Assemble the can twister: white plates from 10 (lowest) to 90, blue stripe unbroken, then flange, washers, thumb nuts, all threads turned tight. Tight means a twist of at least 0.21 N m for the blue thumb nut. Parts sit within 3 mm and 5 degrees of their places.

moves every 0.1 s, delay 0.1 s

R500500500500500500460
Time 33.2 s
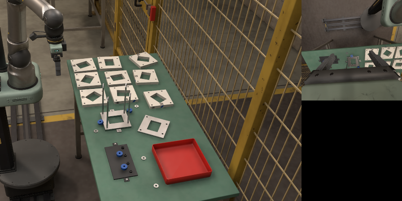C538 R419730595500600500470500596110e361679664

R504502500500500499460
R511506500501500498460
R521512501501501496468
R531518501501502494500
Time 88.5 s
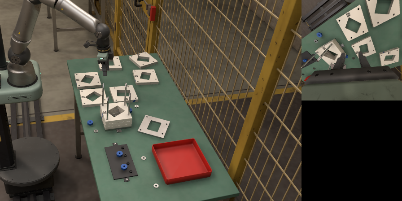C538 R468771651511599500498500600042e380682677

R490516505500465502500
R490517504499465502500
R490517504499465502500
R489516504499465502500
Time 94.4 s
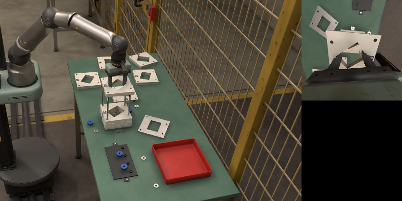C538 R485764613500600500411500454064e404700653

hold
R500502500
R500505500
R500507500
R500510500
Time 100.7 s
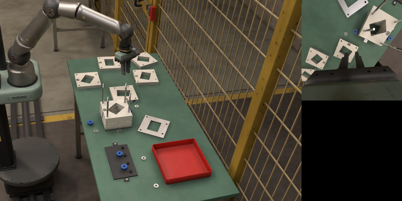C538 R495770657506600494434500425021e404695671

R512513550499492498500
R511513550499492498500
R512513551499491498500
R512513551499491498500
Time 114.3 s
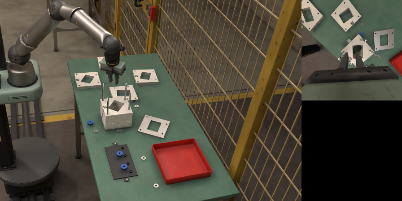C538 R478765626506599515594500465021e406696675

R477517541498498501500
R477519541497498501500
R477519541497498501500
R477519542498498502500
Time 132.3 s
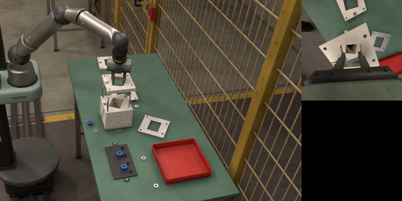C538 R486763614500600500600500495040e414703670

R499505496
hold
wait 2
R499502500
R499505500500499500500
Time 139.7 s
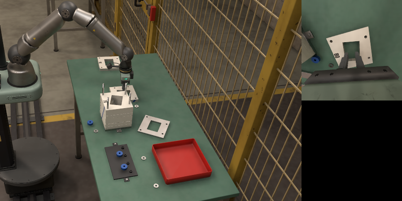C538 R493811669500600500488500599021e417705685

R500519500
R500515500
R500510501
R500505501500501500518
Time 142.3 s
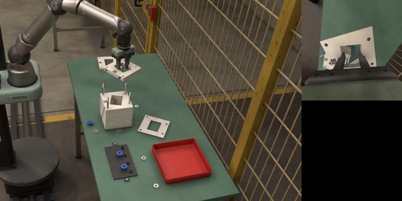C538 R489760641500600500582500557040e407697680

R493499451500521500500
R494501455500521500500
R494503459500520500500
R495505467500516500500
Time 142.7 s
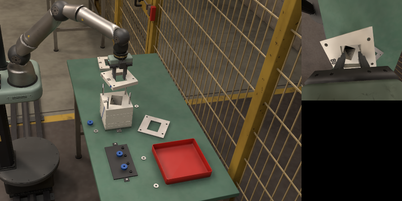C538 R486761620500600500596500528040e412701672

R497506476500513500500
R499506487500509500500
R499505494499505500500
R499503499499502500500
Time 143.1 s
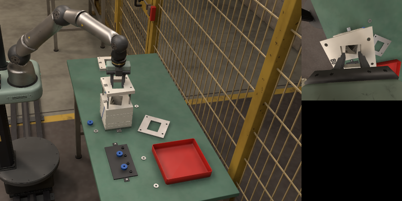C538 R485764613500600500599500513040e414703668

hold
R500499500
hold
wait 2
R500502501500501500500
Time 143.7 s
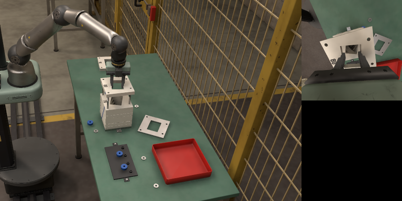C538 R485764613500600500599500513040e414703669

R500505501
R500507501
R499509500
R500515500500498500500
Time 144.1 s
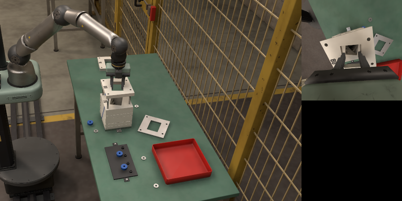C538 R485768613500600500599500512040e414704669

R500519500500496500500
R500514500500501500500
R500507500500505500500
R500503500500502500500
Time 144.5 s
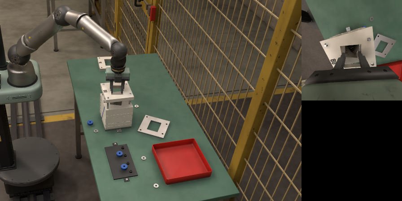C538 R485773613500600500599500510040e415704670

R500501500500498500500
hold
hold
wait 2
R500507500
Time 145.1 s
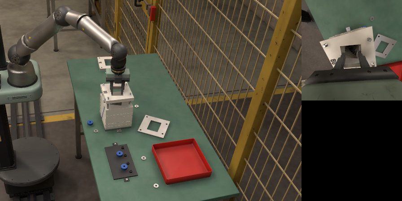C538 R485774613500600500599500512040e415704669

R500516500
R500520500
R500518500
R500514500
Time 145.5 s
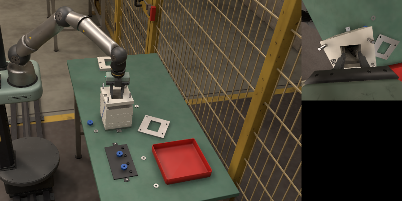C538 R485781613500600500599500512040e416706670

R500508500
R500503500
hold
hold
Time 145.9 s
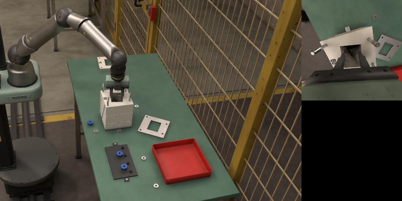C538 R485784613500600500599500512040e417706670

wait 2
R500501500500500500490
R500501500500500500490
R500501500500500500490
R500500500500500500491
hold
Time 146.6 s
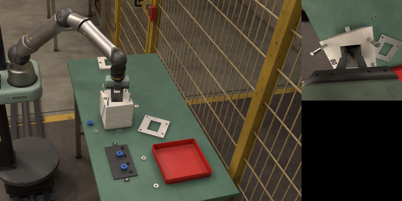C538 R485784613500600500599500512021e417706670

hold
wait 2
R500496500
R500487500
R499475501
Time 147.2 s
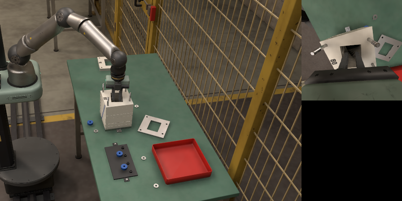C538 R485782614500600500599500512021e416706670

R499463503500499500500
R499460508
R498466516501499500500
R496480526
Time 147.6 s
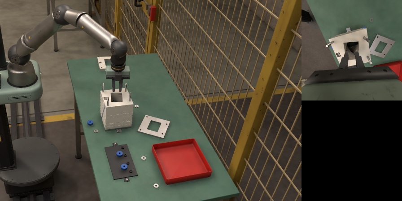C538 R485767616500600500599500513021e412701671

R495494538500499500500
R494505546
R493511550500499500500e484487529
R493513551e484488527
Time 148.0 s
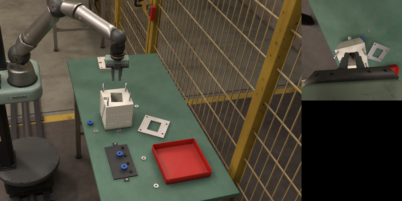C538 R482765634500600500599500514021e404695682

R493514552500499501500
R493514551
R494515551500499500500
R493515551
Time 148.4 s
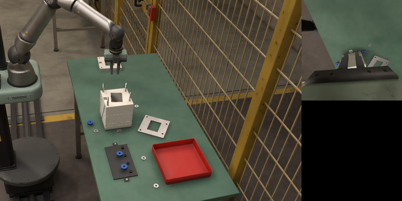C538 R479772657500600500599500515021e397691691

R492515551500499500500
R493515551500498500500
R493515551
R493515551501499500500
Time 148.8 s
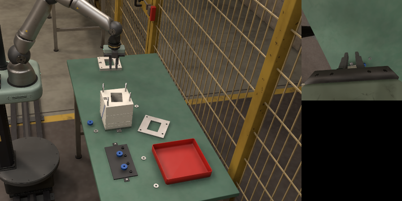C538 R476779679500600499598500518021e392689699

R493515551
R493514551500499500500
R493515551
R493515551500499500500
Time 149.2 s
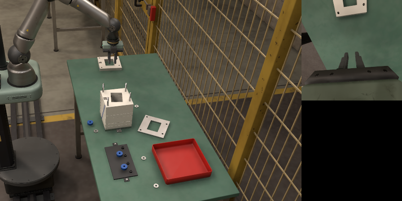C538 R472785702500600500598500519021e390689706

R493515551
R493515551501499500500
R493515551501498500500
R493515550
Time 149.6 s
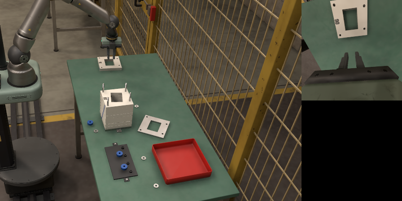C538 R469792725500600500598500520021e389692714

R494518549500499500500
R495522541
R496528527
R498529513
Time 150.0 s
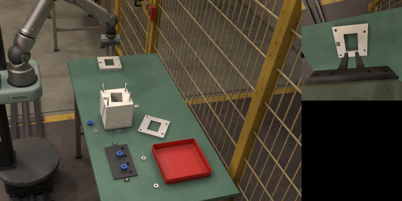C538 R466801745500600500598500522021e392698724

R499523505
R500513501
hold
R500501500
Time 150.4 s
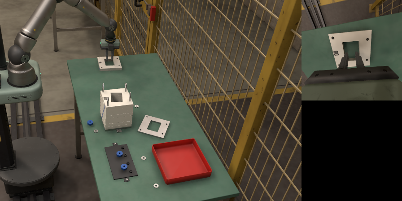C538 R466810747500600500598500522021e394701726

hold
hold
hold
R500508500
R499516500
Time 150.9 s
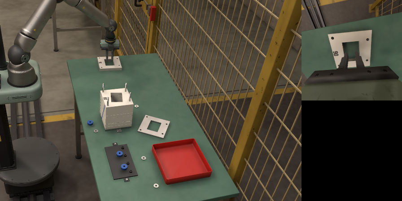C538 R466810747500600500598500522021e394701726

R499518500
R500515499e504508507
R500510499
R500505500500500500518
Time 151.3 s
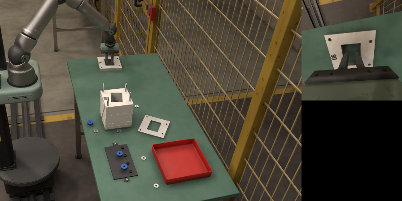C538 R466817747500600500598500522021e396704729

R500502500
hold
hold
hold
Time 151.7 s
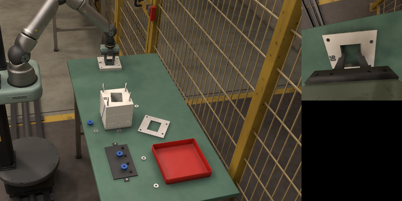C538 R466818747500600500598500522037e396704729

hold
R500491500500500500514
R500481499
R502470490
R503465480500499500500
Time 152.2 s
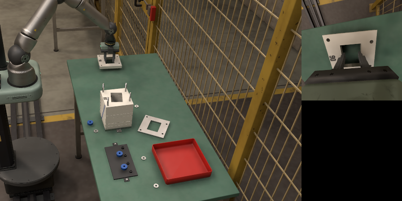C538 R466810745500600500598500522040e394701726

R505468467
R506473458
R507477453500499500500
R506477453
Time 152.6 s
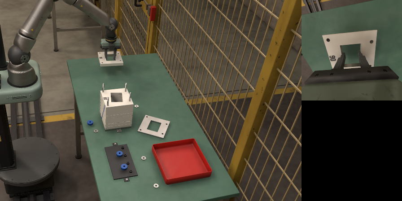C538 R469798728500600500597500523040e391694716

R506477453
R507477453
R507478453500499500500
R507478453
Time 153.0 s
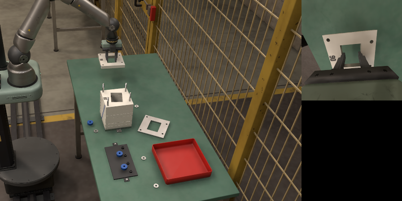C538 R472788707500600500597500524040e390690706

R507478452500499500500
R506478453
R507477453499499500500
R507477453
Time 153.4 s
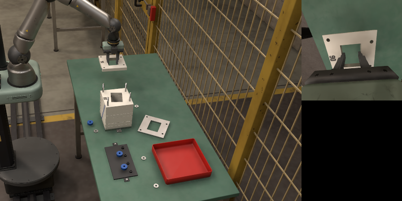C538 R475778685500600500597500526040e391688698

R507478453
R507478453500499500500
R507478453
R506479452
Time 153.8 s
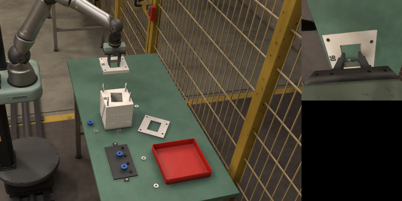C538 R478768664500600500596500527040e394689691

R506481451500499500500
R507484451
R508488450
R507492449
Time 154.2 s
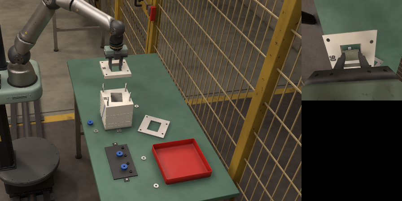C538 R481761642500600501596500528040e401693683

R507496448500499500500
R507499450
R506503455499499500500
R505505463
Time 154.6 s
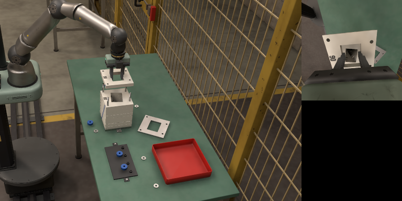C538 R484761620500600500596500529040e410700672

R504507476
R502508487
R500504496
R500501499
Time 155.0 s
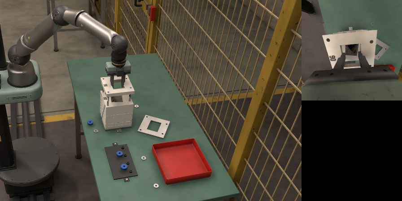C538 R485764613500600500595500530040e413703668

hold
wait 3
R500502500
R499504500
R499507501
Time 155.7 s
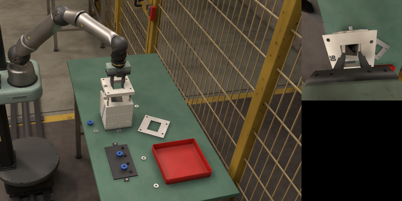C538 R485765613500600500596500530040e413703668

R500510501
R501515500500497500500
R500520500500496500500
R500514500500501500500
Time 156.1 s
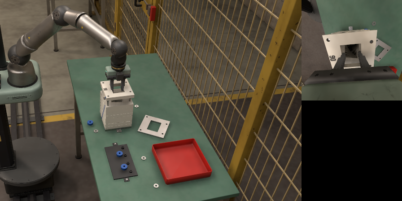C538 R485771613500600500595500530040e414704668

R500507500500504500500
R499504500500502500500
R500501500500498500500
hold
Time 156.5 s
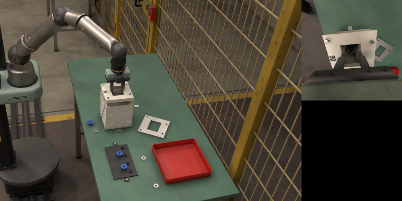C538 R485774613500600500596500529040e414704668

R500498500
hold
hold
hold
R500504500e503502503
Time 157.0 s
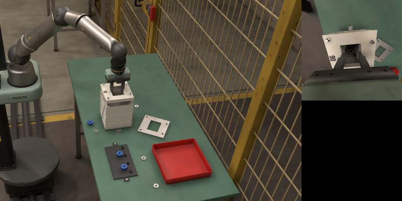C538 R485773613500600500596500530040e414704668

R500510500
R500511500
R500509500
R500507500
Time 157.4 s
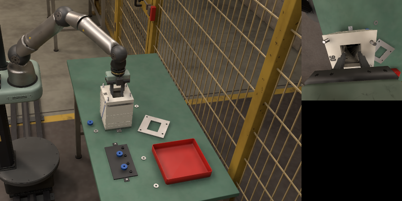C538 R485777613500600500596500530040e415705669

R500505500
hold
R500501500
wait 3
R500501500500500500490
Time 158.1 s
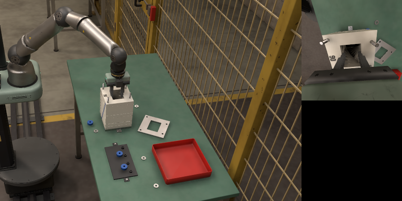C538 R485779613500600500596500530040e416705669

R500501500500500500490
R500500500500500500491
hold
hold
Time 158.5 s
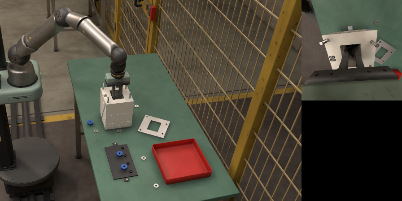C538 R485779613500600500596500530020e416705669

hold
R500499500
R500493500
R500484500
R500474500
